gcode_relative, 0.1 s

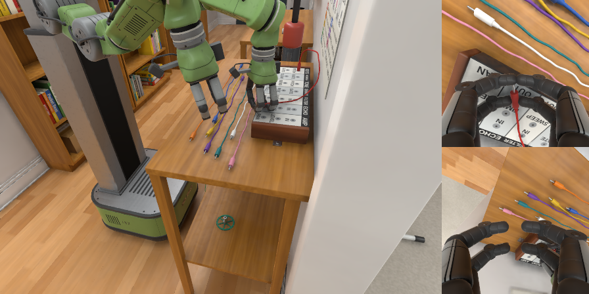R 524 -341 905, 18 11 -98, -50 87 1, 16, tips 18 -16 130, 18 16 131, -18 16 130, -18 -16 131. L 600 -136 805, 0 0 -100, -50 87 0, 0, tips 18 7 130, 18 -5 130, -18 -12 130, -18 12 131. Base. Camera 689 -800 1183, -25 75 -61, 96 28 -4

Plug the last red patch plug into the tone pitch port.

T1 G91 G1 X0.0 Y0.0 Z0.0 A0.0 B0.0 C0.0 S16.1
T2 G91 G1 X0.1 Y0.3 Z3.1
